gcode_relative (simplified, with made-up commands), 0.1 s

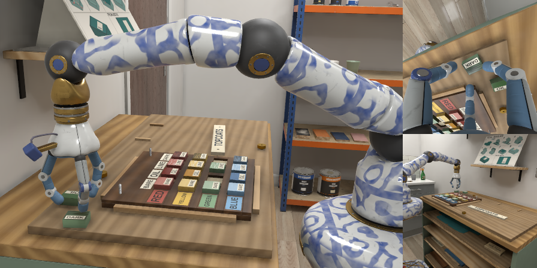R 657 131 76, -1 0 -100, 62 -79 -1, 54, tips 0 -35 146, 30 18 147, -30 18 147. Base. Camera 338 812 418, 12 -95 -28, -99 -14 3

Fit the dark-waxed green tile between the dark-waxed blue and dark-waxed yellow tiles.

G91 G1 X1.0 Y-0.4 Z-2.2
